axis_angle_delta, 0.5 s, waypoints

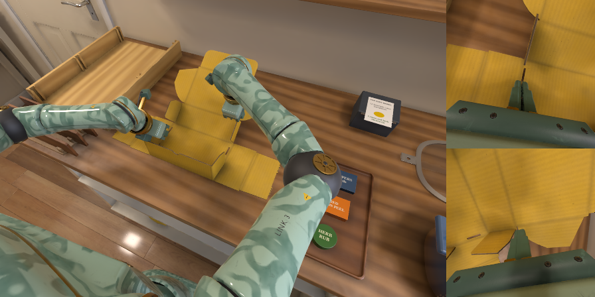R 640 -147 81, 34 -4 -94, 93 -10 35, 0. L 538 89 22, 49 -5 -87, -10 -99 0, 2. Base. Camera 144 -269 605, 55 20 -81, 32 -95 -3

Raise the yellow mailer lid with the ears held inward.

right position: -1.3 0.2 0.4; rotation: -0.46 0.88 -0.07 0.1
left position: 0.1 0.1 -0.6; rotation: -0.25 -0.94 0.24 1.2; gripper: 3.0
base: 0.0 0.0 0.0
